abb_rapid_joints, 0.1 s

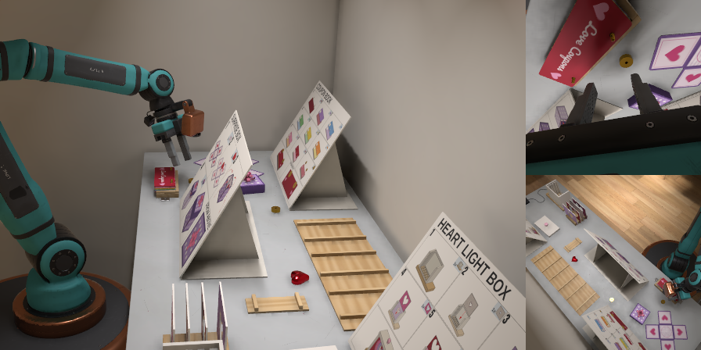R joints -13 -26 132 -22 65 70, 430 5 80, 25 -30 -92, 75 66 -1, 50. Base. Camera -43 -1736 727, 36 86 -36, 93 -37 3
MoveAbsJ [-12.8,-25.8,131.8,-22.3,64.9,69.7], vmax, fine, tool0;
g_MoveTo 49.9;
Set_base [0.0,0.0,0.0];

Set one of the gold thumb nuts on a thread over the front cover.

MoveAbsJ [-9.7,-25.9,131.6,-17.3,61.1,53.2], vmax, fine, tool0;
Set_base [0.0,0.2,0.0];
